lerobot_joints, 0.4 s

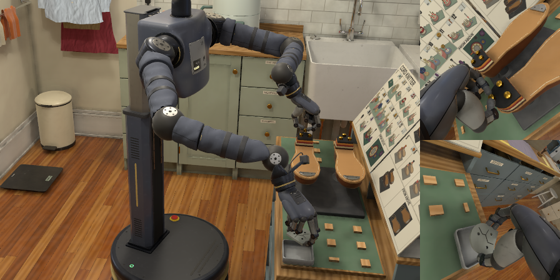R joints 61 54 -69 67 48 -54 50, 662 -475 84, 0 0 -100, 89 -46 0, 54, tips 13 11 124, 23 80 125, 7 80 125, -10 43 56, -22 42 51. L joints 79 17 -88 101 43 -91 91, 544 -5 175, 0 0 -100, -99 -13 0, 2, tips 18 -34 106, 18 -57 109, 7 -45 63, -10 -42 56, -22 -42 51. Torso joints 709. Base. Camera 877 -1618 923, -36 82 -44, 91 41 3
{"right_j1.pos": 61.3, "right_j2.pos": 53.6, "right_j3.pos": -69.4, "right_j4.pos": 66.6, "right_j5.pos": 48.0, "right_j6.pos": -53.5, "right_j7.pos": 50.0, "right_grip.pos": 57, "right_thumb_x.pos": 13.5, "right_thumb_y.pos": 10.9, "right_thumb_z.pos": 124.4, "right_index_x.pos": 23.4, "right_index_y.pos": 80.3, "right_index_z.pos": 125.2, "right_middle_x.pos": 6.6, "right_middle_y.pos": 80.5, "right_middle_z.pos": 125.4, "right_ring_x.pos": -10.1, "right_ring_y.pos": 43.1, "right_ring_z.pos": 55.9, "right_little_x.pos": -21.8, "right_little_y.pos": 41.7, "right_little_z.pos": 51.4, "left_j1.pos": 79.3, "left_j2.pos": 17.0, "left_j3.pos": -88.2, "left_j4.pos": 101.2, "left_j5.pos": 42.5, "left_j6.pos": -91.5, "left_j7.pos": 90.6, "left_grip.pos": 2, "left_thumb_x.pos": 17.8, "left_thumb_y.pos": -34.1, "left_thumb_z.pos": 106.2, "left_index_x.pos": 18.4, "left_index_y.pos": -56.7, "left_index_z.pos": 108.7, "left_middle_x.pos": 6.6, "left_middle_y.pos": -44.9, "left_middle_z.pos": 63.0, "left_ring_x.pos": -10.0, "left_ring_y.pos": -42.1, "left_ring_z.pos": 56.1, "left_little_x.pos": -21.8, "left_little_y.pos": -42.1, "left_little_z.pos": 50.7, "t1.pos": 708.9, "forward.pos": 0.0, "left.pos": 0.0, "turn_left.pos": 0.0}

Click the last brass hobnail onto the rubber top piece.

{"right_j1.pos": 61.3, "right_j2.pos": 53.5, "right_j3.pos": -69.4, "right_j4.pos": 66.5, "right_j5.pos": 48.0, "right_j6.pos": -53.5, "right_j7.pos": 49.9, "right_grip.pos": 42, "right_thumb_x.pos": 14.9, "right_thumb_y.pos": 35.8, "right_thumb_z.pos": 120.5, "right_index_x.pos": 22.5, "right_index_y.pos": 70.1, "right_index_z.pos": 124.1, "right_middle_x.pos": 6.3, "right_middle_y.pos": 68.0, "right_middle_z.pos": 122.9, "right_ring_x.pos": -10.4, "right_ring_y.pos": 42.5, "right_ring_z.pos": 56.0, "right_little_x.pos": -21.1, "right_little_y.pos": 40.8, "right_little_z.pos": 52.1, "left_j1.pos": 78.5, "left_j2.pos": 17.0, "left_j3.pos": -88.7, "left_j4.pos": 100.8, "left_j5.pos": 41.7, "left_j6.pos": -90.8, "left_j7.pos": 90.7, "left_grip.pos": 0, "left_thumb_x.pos": 18.6, "left_thumb_y.pos": -39.7, "left_thumb_z.pos": 103.6, "left_index_x.pos": 19.5, "left_index_y.pos": -50.4, "left_index_z.pos": 104.3, "left_middle_x.pos": 6.6, "left_middle_y.pos": -44.2, "left_middle_z.pos": 62.6, "left_ring_x.pos": -10.5, "left_ring_y.pos": -41.6, "left_ring_z.pos": 56.8, "left_little_x.pos": -21.3, "left_little_y.pos": -41.7, "left_little_z.pos": 50.9, "t1.pos": 708.9, "forward.pos": 0.1, "left.pos": 0.0, "turn_left.pos": 0.0}
